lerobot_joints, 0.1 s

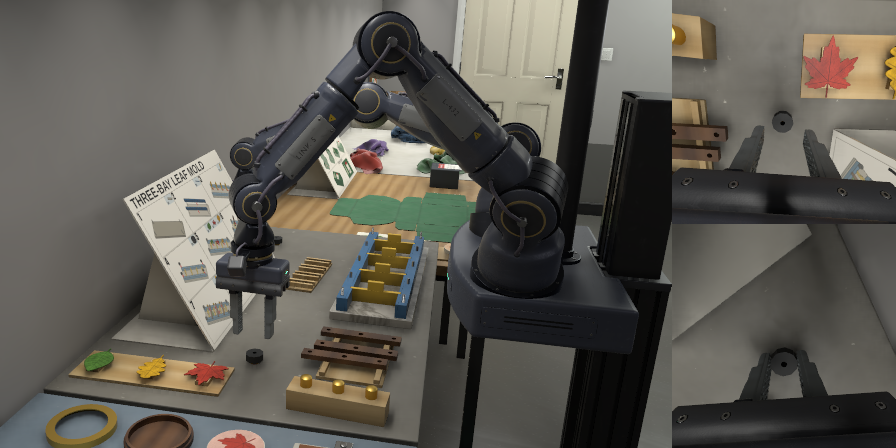R joints 1 76 0 39 -22 67 -53, 674 -192 19, 0 0 -100, 88 -48 0, 29. L joints -12 47 -40 93 14 41 60, 492 328 64, 0 0 -100, 100 -5 0, 44. Torso joints 589. Base. Camera 191 1263 570, 17 -94 -31, -98 -19 3
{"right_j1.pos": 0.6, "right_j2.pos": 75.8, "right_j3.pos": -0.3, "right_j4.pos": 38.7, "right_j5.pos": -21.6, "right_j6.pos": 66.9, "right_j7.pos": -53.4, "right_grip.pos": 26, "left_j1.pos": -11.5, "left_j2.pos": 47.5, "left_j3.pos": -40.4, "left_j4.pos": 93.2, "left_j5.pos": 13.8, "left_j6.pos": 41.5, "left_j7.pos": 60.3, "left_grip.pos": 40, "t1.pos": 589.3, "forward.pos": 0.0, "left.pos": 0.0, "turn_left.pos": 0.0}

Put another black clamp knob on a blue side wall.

{"right_j1.pos": 0.6, "right_j2.pos": 75.8, "right_j3.pos": -0.3, "right_j4.pos": 38.7, "right_j5.pos": -21.6, "right_j6.pos": 66.9, "right_j7.pos": -53.4, "right_grip.pos": 0, "left_j1.pos": -11.3, "left_j2.pos": 47.7, "left_j3.pos": -40.2, "left_j4.pos": 93.4, "left_j5.pos": 13.9, "left_j6.pos": 40.9, "left_j7.pos": 60.2, "left_grip.pos": 40, "t1.pos": 589.3, "forward.pos": -0.1, "left.pos": -0.1, "turn_left.pos": 0.0}
